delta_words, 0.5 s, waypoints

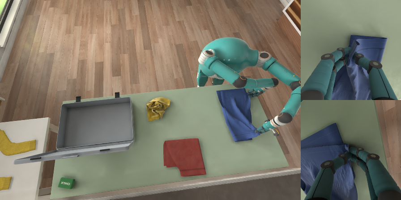R 926 1249 625, -16 99 4, 96 16 -23, 0, tips 0 -6 146, 12 4 147, -12 5 148. L 849 1187 267, -22 96 -17, -96 -24 -13, 0, tips 0 8 146, 12 -6 147, -12 -4 147. Base. Camera 1269, 0 91 42, 100 0 0

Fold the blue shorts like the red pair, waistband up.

R left 18 up 37 away 15 tipaway 1 ccw 4 tipright 3t500530481i500476486m500475486 L left 11 up 20 near 3 tipnear 2 ccw 1 tipleft 1t500471481i500523487m500523486 B500500500
